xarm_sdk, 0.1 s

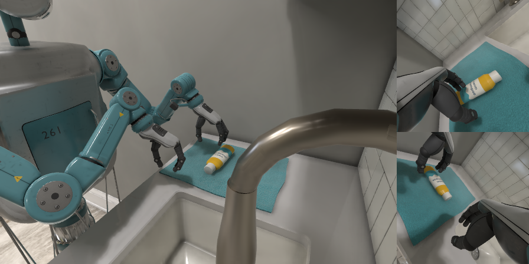R 366 120 79, 0 0 -100, 99 16 0, 36, tips 15 22 124, 21 72 125, 4 72 125. L 432 314 81, 0 0 -100, -100 -7 0, 61, tips 15 -9 124, 21 -84 125, 4 -85 125. Base. Camera 674 -363 460, -35 83 -43, 92 39 -1
right.set_servo_cartesian([366.0, 120.4, 79.0, -179.8, 0.2, 99.3])
right.set_gripper_position(315)
right.move_thumb(15.4, 21.5, 123.9)
right.move_index(21.1, 72.0, 125.2)
right.move_middle(4.1, 72.3, 124.9)
left.set_servo_cartesian([431.9, 313.9, 81.3, 180.0, -0.1, -86.2])
left.set_gripper_position(537)
left.move_thumb(14.9, -8.8, 124.3)
left.move_index(21.4, -84.2, 125.5)
left.move_middle(4.1, -84.7, 125.2)
base.move(0.0, 0.0, 0.0)

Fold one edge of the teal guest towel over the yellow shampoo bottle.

right.set_servo_cartesian([365.7, 120.1, 79.1, -179.9, 0.1, 99.4])
right.set_gripper_position(320)
right.move_thumb(15.5, 21.2, 123.9)
right.move_index(21.0, 72.2, 125.2)
right.move_middle(4.2, 72.5, 125.0)
left.set_servo_cartesian([431.7, 313.7, 81.5, 179.9, 0.0, -86.2])
left.set_gripper_position(534)
left.move_thumb(14.9, -8.9, 124.3)
left.move_index(21.4, -84.0, 125.5)
left.move_middle(4.0, -84.7, 125.2)
base.move(1.2, 4.5, 5.7)
